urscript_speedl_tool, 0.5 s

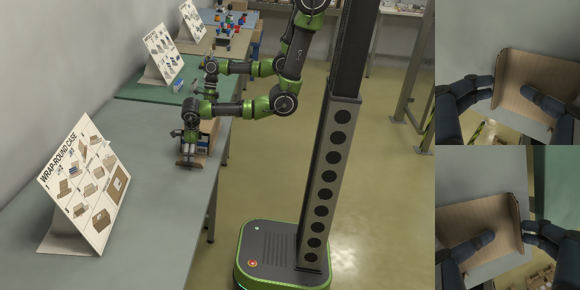R 18 896 1948, 7 95 30, 23 -30 93, 39, tips 0 -27 129, 12 28 131, -12 29 131. L -59 896 1446, -2 95 -31, 7 31 95, 39, tips 0 27 129, 12 -28 131, -12 -29 131. Base. Camera 908, 3 49 87, 100 -6 0

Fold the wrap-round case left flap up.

speedl(in_tool([-0.002, -0.007, -0.019, 0.26, 0.00, 0.00]), a=5) # right
rq_move(173) # right
set_thumb([0.000, -0.002, 0.000]) # right
set_index([0.000, 0.000, 0.000]) # right
set_middle([0.000, -0.002, 0.000]) # right
speedl(in_tool([0.000, 0.007, -0.019, -0.28, 0.00, 0.00]), a=5) # left
rq_move(172) # left
set_thumb([0.000, 0.004, 0.001]) # left
set_index([0.000, -0.001, -0.002]) # left
set_middle([0.000, 0.004, -0.003]) # left
set_base([0.000, 0.000, 0.000])
